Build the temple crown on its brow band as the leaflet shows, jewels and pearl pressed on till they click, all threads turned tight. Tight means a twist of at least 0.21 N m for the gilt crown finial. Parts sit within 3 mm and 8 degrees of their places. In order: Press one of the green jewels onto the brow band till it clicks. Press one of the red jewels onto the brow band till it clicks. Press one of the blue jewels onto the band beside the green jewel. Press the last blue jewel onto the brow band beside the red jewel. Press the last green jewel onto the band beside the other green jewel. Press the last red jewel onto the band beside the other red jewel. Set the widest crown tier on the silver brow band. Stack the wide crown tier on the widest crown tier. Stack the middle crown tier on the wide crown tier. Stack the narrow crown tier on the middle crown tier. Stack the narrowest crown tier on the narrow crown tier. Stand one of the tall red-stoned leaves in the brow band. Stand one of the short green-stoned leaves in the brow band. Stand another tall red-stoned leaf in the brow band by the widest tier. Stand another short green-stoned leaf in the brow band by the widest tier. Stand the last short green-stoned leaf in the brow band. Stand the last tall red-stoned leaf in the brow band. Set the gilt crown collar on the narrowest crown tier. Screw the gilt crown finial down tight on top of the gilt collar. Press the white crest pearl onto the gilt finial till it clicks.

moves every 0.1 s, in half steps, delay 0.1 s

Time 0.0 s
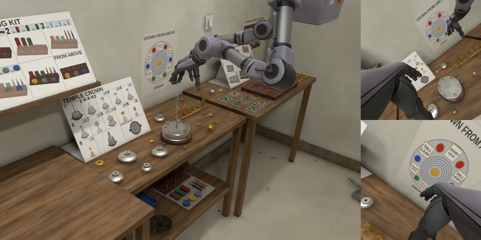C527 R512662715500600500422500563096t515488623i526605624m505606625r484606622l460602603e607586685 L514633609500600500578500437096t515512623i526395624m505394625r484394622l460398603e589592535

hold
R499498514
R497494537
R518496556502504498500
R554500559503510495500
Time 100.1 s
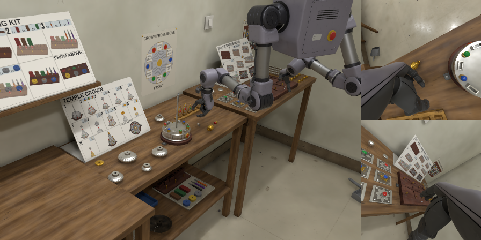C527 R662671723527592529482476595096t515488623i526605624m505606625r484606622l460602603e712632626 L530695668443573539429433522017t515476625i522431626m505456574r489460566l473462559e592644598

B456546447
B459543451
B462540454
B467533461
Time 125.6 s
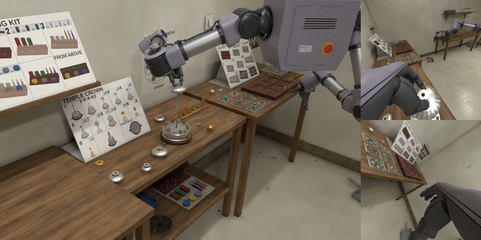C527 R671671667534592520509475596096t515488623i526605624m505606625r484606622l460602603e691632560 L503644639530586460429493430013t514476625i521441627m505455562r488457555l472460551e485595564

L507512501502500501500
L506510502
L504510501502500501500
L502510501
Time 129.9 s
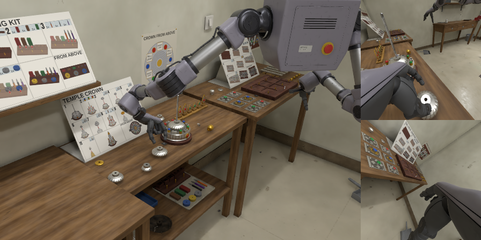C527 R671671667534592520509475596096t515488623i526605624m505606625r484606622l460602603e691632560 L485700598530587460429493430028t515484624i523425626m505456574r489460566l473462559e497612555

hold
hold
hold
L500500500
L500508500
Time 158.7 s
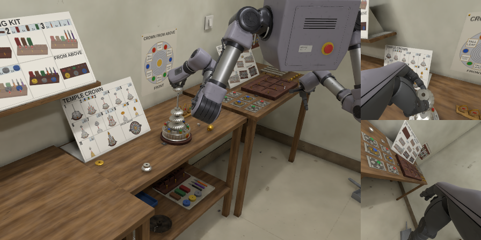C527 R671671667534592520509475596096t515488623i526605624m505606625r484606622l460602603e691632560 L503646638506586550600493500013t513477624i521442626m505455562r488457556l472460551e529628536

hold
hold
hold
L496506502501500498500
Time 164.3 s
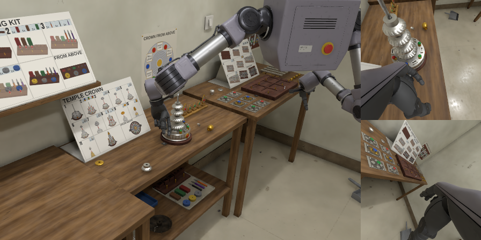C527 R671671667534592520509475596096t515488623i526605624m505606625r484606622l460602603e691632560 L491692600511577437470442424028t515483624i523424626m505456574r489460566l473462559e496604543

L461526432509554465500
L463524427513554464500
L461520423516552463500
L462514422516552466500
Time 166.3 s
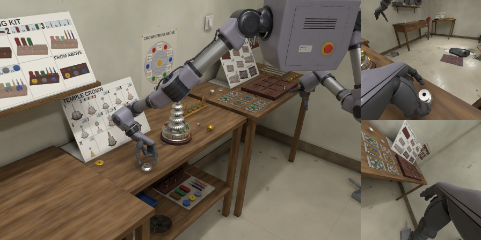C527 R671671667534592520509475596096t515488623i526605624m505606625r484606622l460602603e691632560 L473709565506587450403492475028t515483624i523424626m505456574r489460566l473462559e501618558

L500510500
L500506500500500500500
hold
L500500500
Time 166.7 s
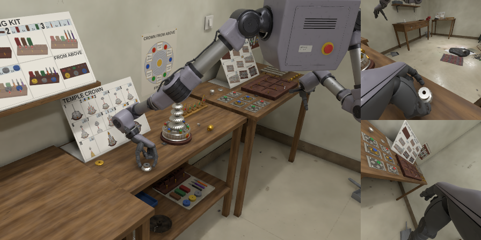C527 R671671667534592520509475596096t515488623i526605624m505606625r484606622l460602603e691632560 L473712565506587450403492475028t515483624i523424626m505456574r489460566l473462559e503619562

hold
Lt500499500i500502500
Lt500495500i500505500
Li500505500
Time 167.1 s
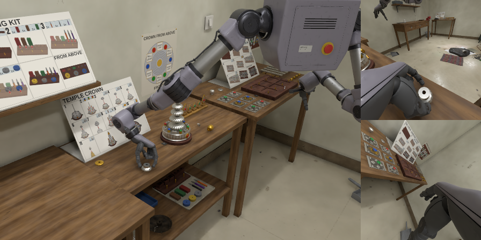C527 R671671667534592520509475596096t515488623i526605624m505606625r484606622l460602603e691632560 L473712565506586450403492475027t515483624i523425626m505456574r489460566l473462559e503620562

Lt500496500i500506500
Lt500496500i500506500
Lt500496500i500506500
Lt500496500i500506500
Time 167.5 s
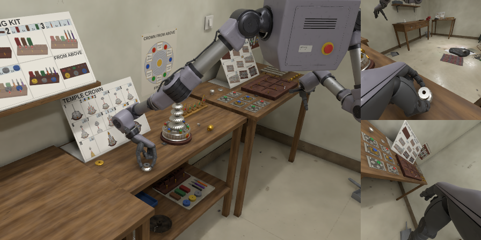C527 R671671667534592520509475596096t515488623i526605624m505606625r484606622l460602603e691632560 L473712565506586450403492475018t515477624i522433626m505456574r489460566l473462559e503620561

Lt500496500i500506500
Lt500499500i500501500
Lt500492498i499509497m500500499r500500499
Lt501483495i498517493m500500497r500500497l500500497
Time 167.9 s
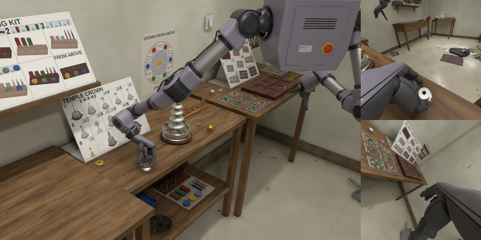C527 R671671667534592520509475596096t515488623i526605624m505606625r484606622l460602603e691632560 L473712565506586450403492475014t515476625i522435626m505456574r489460566l473462559e503619561

Lt502477493i498523491
L500498500i498522491m500500497r500500497
L500480503500498500500t504478493i498522491m500500497r500500497l500500498
L502458510500494500500m500500497l500500498
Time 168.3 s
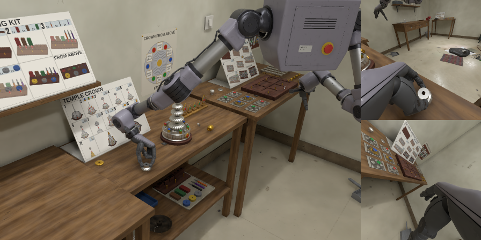C527 R671671667534592520509475596096t515488623i526605624m505606625r484606622l460602603e691632560 L473711565506586450403492475011t513473624i522438625m505456571r489460563l473462556e502619561

L508434528500488500500t506478493m500500497r500500497l500500498
L518422550500482500500
L527420569501480498500i498522491m500500497r500499497l500499498
L534418580501482498500
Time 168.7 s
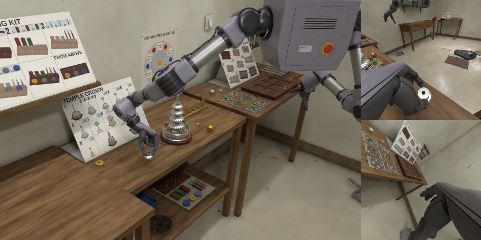C527 R671671667534592520509475596096t515488623i526605624m505606625r484606622l460602603e691632560 L476697573509586451406491467011t513473624i522437625m505456567r489460559l473462554e496609550

L535422584500484497500
L536424587500484497500m500499498r500499498l500499498
L536426587501484498500
L534426586501486498500
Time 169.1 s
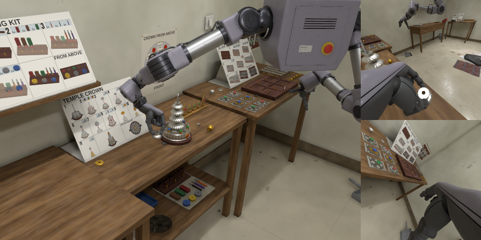C527 R671671667534592520509475596096t515488623i526605624m505606625r484606622l460602603e691632560 L483681590515586452410491457011t513473624i522437625m505456564r488458557l472461552e488595549

L534426586501486498500
L534428588501486498500
L536426590501486498500
L534428586500486497500t506478493m500500499r500499500l500499500
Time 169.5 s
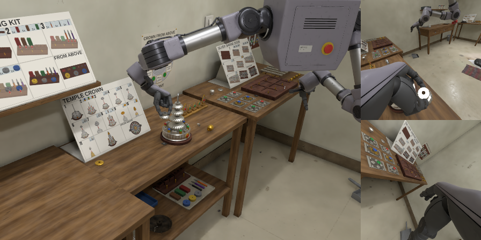C527 R671671667534592520509475596096t515488623i526605624m505606625r484606622l460602603e691632560 L491666608519587454415492448011t513473624i522437625m505455564r488458556l472460551e483586553

L536428587500486497500
L534432586500486500500
L534436583500484500500
L532444581501480498500
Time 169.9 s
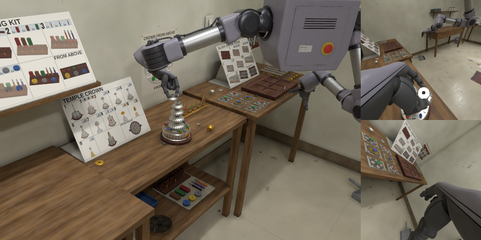C527 R671671667534592520509475596096t515488623i526605624m505606625r484606622l460602603e691632560 L498651627524587456420491440012t514473624i522437625m505455563r488457556l472459551e482588558

L526474565501482498500
L519500546500484500500
L511510523500490500500
hold
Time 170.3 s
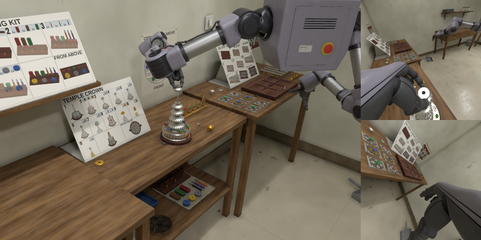C527 R671671667534592520509475596096t515488623i526605624m505606625r484606622l460602603e691632560 L503647639530586459428492431012t514473624i522437625m505455563r488457556l472459551e485597564

hold
hold
L500506500
L500512500t506478493
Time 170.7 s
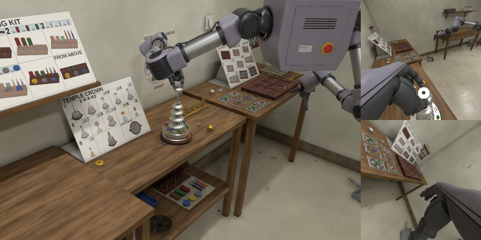C527 R671671667534592520509475596096t515488623i526605624m505606625r484606622l460602603e691632560 L503647639530587460429492430012t514473624i522437625m505455563r488457556l472459551e486599565

L502514501
L500514500
L500512500
L500510500
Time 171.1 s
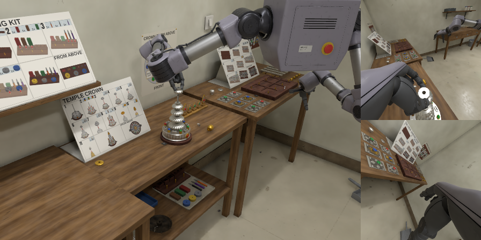C527 R671671667534592520509475596096t515488623i526605624m505606625r484606622l460602603e691632560 L503650639530587460429492430012t515473624i522437625m505455563r488457556l472459551e487601565

L500510500
L500510500
L500506500
L500502500
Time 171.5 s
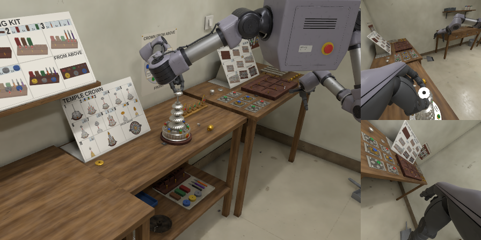C527 R671671667534592520509475596096t515488623i526605624m505606625r484606622l460602603e691632560 L504652640530587460429492430012t515473624i522437626m505455563r488457556l472459551e489603565

hold
hold
L500518500
L500534500
L501540498
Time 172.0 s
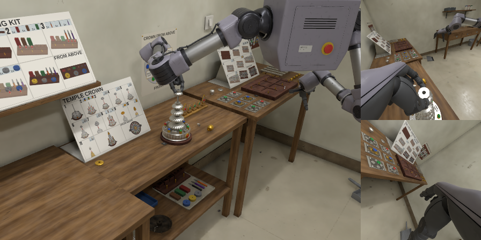C527 R671671667534592520509475596096t515488623i526605624m505606625r484606622l460602603e691632560 L504653640530587460429492430012t516473624i522437626m505455563r488457556l472459551e490605566

L498536499
L498528499500500500500
L500520500
L500510500
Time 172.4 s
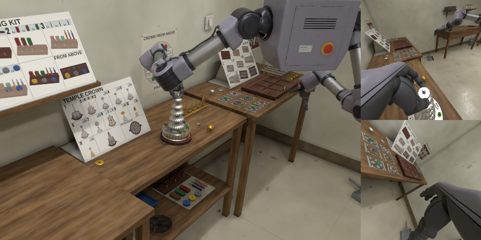C527 R671671667534592520509475596096t515488623i526605624m505606625r484606622l460602603e691632560 L504661640530587460429493430012t515473624i522437626m505455563r488457556l472459551e493610567

hold
hold
Lt503483495i498517493
L500498497t501494499i499506498
Lt500501500i500499500
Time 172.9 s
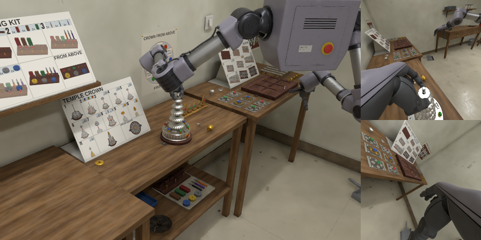C527 R671671667534592520509475596096t515488623i526605624m505606625r484606622l460602603e691632560 L504662640530587460429493430012t516473624i522437626m505455563r488457556l472459551e494611567

L499494502
L490488515t501501500
L478482528500498503500t501501500i500499500
L469486539497488516500t500503500i500498500
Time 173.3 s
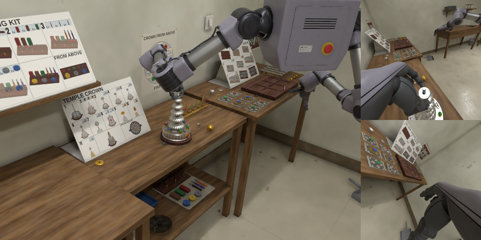C527 R671671667534592520509475596096t515488623i526605624m505606625r484606622l460602603e691632560 L503661640530587460429492430015t516475624i522435626m505455563r488457556l472459551e494611568

L463494542494478532500t500505500i501493500m500501504r500501503l500501503
L459508538493472542500t499503500m500502507r500503506l500501504
L455518527493470544500m500502507r500503507l500501504
L458526503492470546500m500500506r500501506l500501504
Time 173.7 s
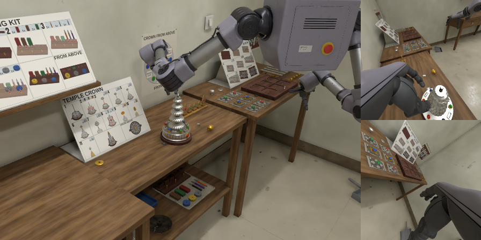C527 R671671667534592520509475596096t515488623i526605624m505606625r484606622l460602603e691632560 L495660649519590460442477422021t516479624i523430626m505457566r488458559l472460553e496614574

L463530481492468549500m500499505r500500504l500501504
L475532459493470547500r500500503l500501503
L482532444493470547500l500501502
L491532447493472542500
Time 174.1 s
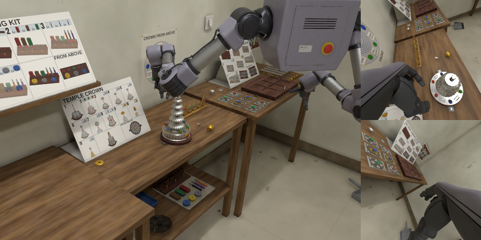C527 R671671667534592520509475596096t515488623i526605624m505606625r484606622l460602603e691632560 L486666646498590457471458414021t515479624i523428626m505456573r489460565l473461558e499617569

L499530459494478534500
L504520477497486521500
hold
L498500499499500502500
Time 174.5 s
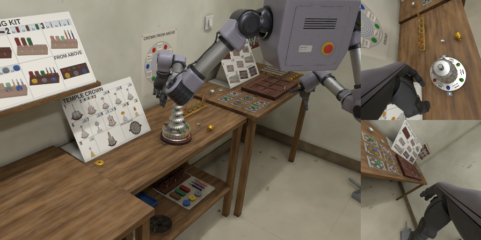C527 R671671667534592520509475596096t515488623i526605624m505606625r484606622l460602603e691632560 L485671637485586452496451413021t515479624i523428626m505456574r489460566l473462559e506622560

hold
hold
hold
Lt500503501i500495501m500500505
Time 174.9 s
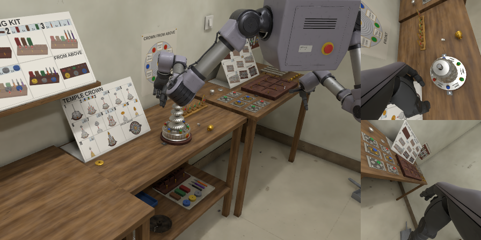C527 R671671667534592520509475596096t515488623i526605624m505606625r484606622l460602603e691632560 L485671637484586452497451413021t515479624i523428626m505456574r489460566l473462559e506623561

Lt500513502i501484502m500495523
Lt500525501i502477501m500472544
Lt500528498i503473498m500448544
Lt500521497i502481497m500445527
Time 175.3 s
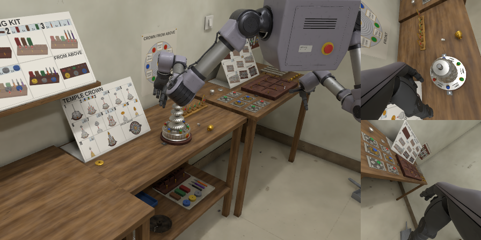C527 R671671667534592520509475596096t515488623i526605624m505606625r484606622l460602603e691632560 L485671637484586452497451413056t515497626i524409628m505443609r489460566l473462559e506623561

Lm500462507
Lm500483500
hold
hold
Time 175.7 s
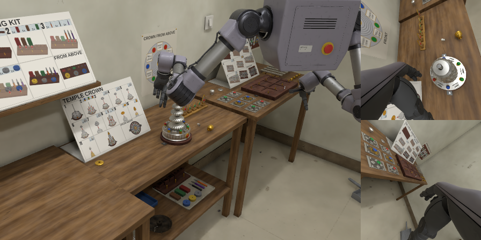C527 R671671667534592520509475596096t515488623i526605624m505606625r484606622l460602603e691632560 L485671637484586452497451413096t515512623i526395624m505394625r489460566l473462559e506623561

Lt500492501i499506501m500505500
L500498500t500488502i499509501m500508500
Lt500486501i499511501m500511500
Lt500488500i499510500m500511500
Lt500489500i499510500m500511500
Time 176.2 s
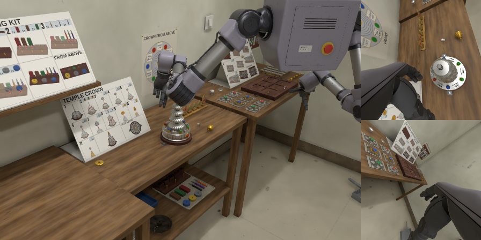C527 R671671667534592520509475596096t515488623i526605624m505606625r484606622l460602603e691632560 L485671637484586452497451413080t515499625i525405626m505403625r489460566l473462559e506623561

Lt500490500i499510500m500511500
Lt500489500i499511500m500511500
Lt500489500i499511500m500511500 B502499498
Lt500490500i499511500m500511500 B511497490
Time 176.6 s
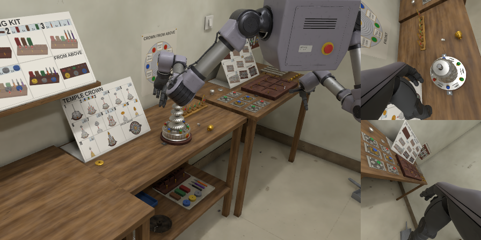C527 R671671667534592520509475596096t515488623i526605624m505606625r484606622l460602603e691632560 L485671637484586452497451413053t515486624i524419626m505417625r489460566l473462559e506623561

Lt500491500i499511500m500511500 B524494478
Lt500491500i499511500m500511500 B537491466
Lt500491500i499506500m500511500 B548488456
Lt500497500i499506500m500505500 B556485449
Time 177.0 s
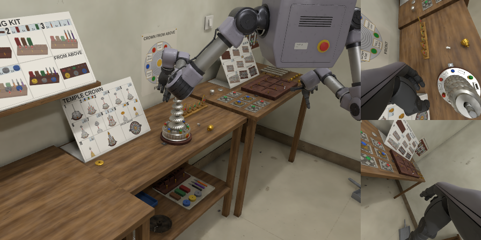C527 R676671673535592518515475596096t515488623i526605624m505606625r484606622l460602603e690632565 L489671653481586453492451413031t515476625i522431626m505429625r489460566l473462559e506622576

Lt500496500m500504500 B561483444
Lt500496499i500505499m500502499 B561483443
Lt500499500i500501500m500501500 B559484444
Lt500499500 B555485449
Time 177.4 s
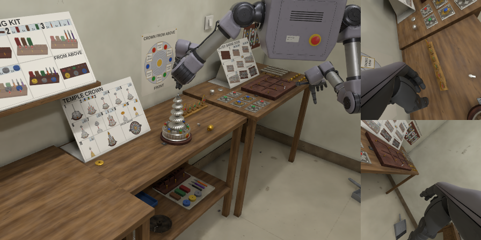C527 R695671690538592512532475592096t515488623i526605624m505606625r484606622l460602603e690632579 L507671704473586456477450416017t515470624i522438625m505437625r489460566l473462559e509623619

Li500499500 B546488458
B534491468
B522494479
B509498491
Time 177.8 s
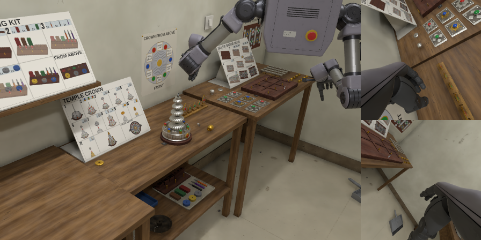C527 R709671699539592507542475587096t515488623i526605624m505606625r484606622l460602603e691632591 L524671735468586460467450420018t515470624i522437625m505436625r489460566l473462559e517623654

hold
hold
hold
hold
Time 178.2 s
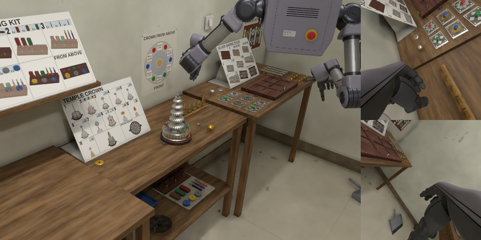C527 R709671699539592507543475587096t515488623i526605624m505606625r484606622l460602603e691632592 L525671736468586460466450420018t515470624i522437625m505436625r489460566l473462559e518623658

hold
hold
L499492491503488514500
L496488482508476531500
L492498463510468542500
